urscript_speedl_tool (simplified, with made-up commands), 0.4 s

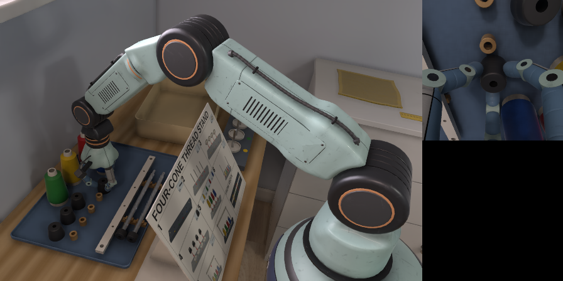R -235 717 686, 1 100 0, -70 0 71, 28, tips 0 -21 146, 19 11 146, -19 12 146. Base. Camera 751, 6 61 79, 99 -10 0

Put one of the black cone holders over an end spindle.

speedl(in_tool([-0.003, 0.000, -0.027, 0.00, 0.00, 0.00]), a=5)
rq_move(231)
set_thumb([0.000, 0.005, -0.003])
set_index([-0.007, -0.004, -0.003])
set_middle([0.005, -0.004, -0.002])
set_base([0.000, 0.000, 0.000])
